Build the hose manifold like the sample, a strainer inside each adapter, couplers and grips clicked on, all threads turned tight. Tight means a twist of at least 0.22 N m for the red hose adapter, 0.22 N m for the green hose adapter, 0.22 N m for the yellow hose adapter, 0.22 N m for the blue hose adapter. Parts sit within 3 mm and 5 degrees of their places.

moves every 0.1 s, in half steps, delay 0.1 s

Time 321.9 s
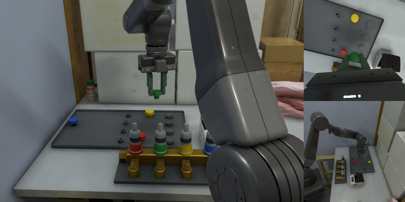C524 R504584455499600500596501529032e516475381

R555486405500512500500
R555486405500510500500
R555484405498510500500
R555484405498512498500
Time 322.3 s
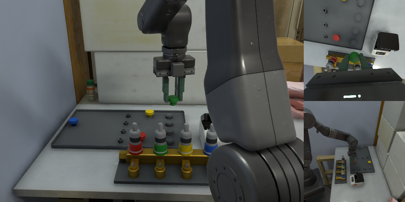C524 R516581434499600500598500521032e524466364

R555486405500512498500
R553492406500510500500
R553500406500510500500
R552518410498512500500
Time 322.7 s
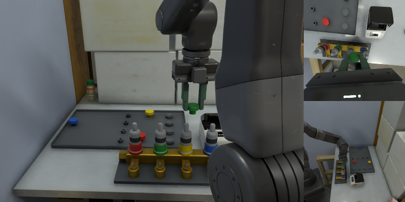C524 R527579413499600500599501512032e532460346

R549540417498512498500
R539564434500510498500
R527584455500510500500
R514584473500510500500
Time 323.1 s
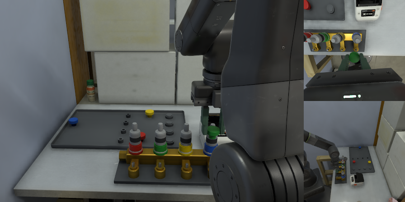C524 R537590397500600500600500504032e536459338

R506568489
R501542496500502500500
R500518498
hold
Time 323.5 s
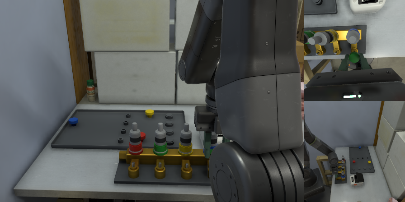C524 R538602395500600500600500500032e532461353

hold
hold
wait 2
R498500502
hold
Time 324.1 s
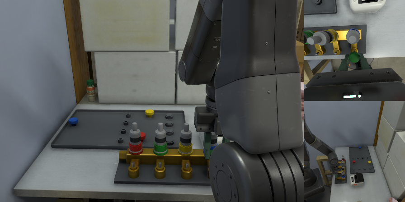C524 R538603394499600500600501500032e532462354

hold
hold
hold
R500500500
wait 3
R500506500
R502510500
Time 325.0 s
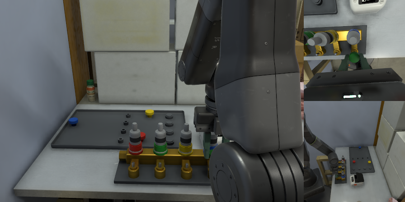C524 R538603395499600500600501500032e532462354

R502512500
R500512498
R500512498
R500510500
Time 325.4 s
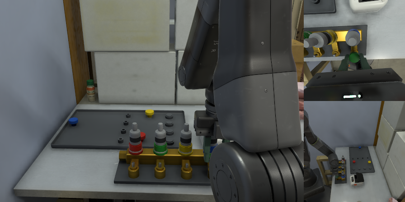C524 R538606395500600500600500500032e531463358

R500506500
hold
hold
hold
R500502500
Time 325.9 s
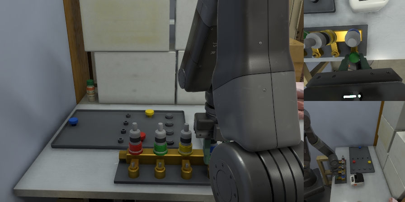C524 R538607395499600500600501500032e530463360

R500506500
R500512500
R500514500
R500518500
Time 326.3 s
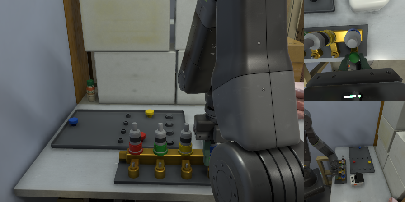C524 R538608395500600500600500500032e530464361

R500524500
R500532500
R500538500
R500540500
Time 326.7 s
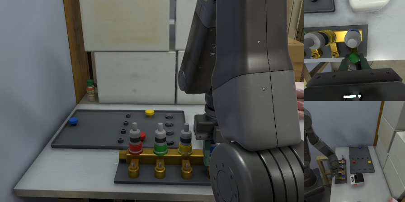C524 R538608395500600501600500500032e530464362

R501502504500500500500
hold
hold
hold
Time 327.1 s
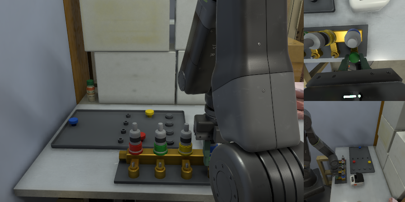C524 R538608395500600500600500500032e530464361

hold
R498498502
R498496502
R498494502
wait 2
R498494502500500500512
hold
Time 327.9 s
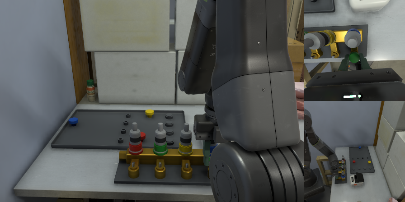C524 R538608395500600500600500500032e530464361

hold
hold
R500496500
hold
R500486498
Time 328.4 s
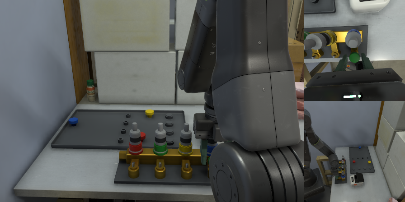C524 R538608395500600500600500500044e530464361

R500460500
R498434500500496500500
R495414505500490500500
R482410515500486500500
